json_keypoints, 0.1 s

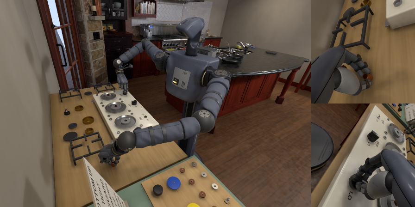R 265 -417 78, 1 -1 -100, 23 97 0, 7, tips 14 35 124, 23 57 125, 6 57 125, -10 43 56, -22 42 51. L 667 99 26, 0 0 -100, -31 95 0, 9, tips 15 -33 125, 24 -58 126, 7 -57 126, -10 -40 66, -21 -39 59. Base. Camera 885 586 645, -60 -62 -50, -74 67 5
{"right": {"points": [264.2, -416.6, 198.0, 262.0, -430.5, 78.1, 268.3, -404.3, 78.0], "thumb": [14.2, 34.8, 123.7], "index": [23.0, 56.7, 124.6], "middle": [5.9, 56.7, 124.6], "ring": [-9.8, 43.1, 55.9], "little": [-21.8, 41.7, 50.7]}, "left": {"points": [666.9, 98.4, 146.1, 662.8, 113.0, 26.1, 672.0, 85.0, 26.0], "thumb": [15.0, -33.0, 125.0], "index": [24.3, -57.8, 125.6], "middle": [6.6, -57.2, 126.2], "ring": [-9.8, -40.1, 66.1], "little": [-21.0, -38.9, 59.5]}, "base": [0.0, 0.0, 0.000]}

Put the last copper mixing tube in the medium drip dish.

{"right": {"points": [264.8, -418.7, 185.5, 262.5, -428.4, 65.5, 267.1, -408.9, 65.5], "thumb": [15.7, 50.3, 118.6], "index": [21.7, 49.8, 122.3], "middle": [5.5, 49.8, 121.7], "ring": [-10.0, 42.9, 55.8], "little": [-21.3, 41.3, 51.0]}, "left": {"points": [668.7, 96.4, 145.3, 665.8, 106.8, 25.4, 672.1, 87.8, 25.2], "thumb": [15.0, -35.7, 123.9], "index": [24.2, -53.9, 125.4], "middle": [6.5, -55.3, 124.6], "little": [-21.1, -39.5, 59.2]}}
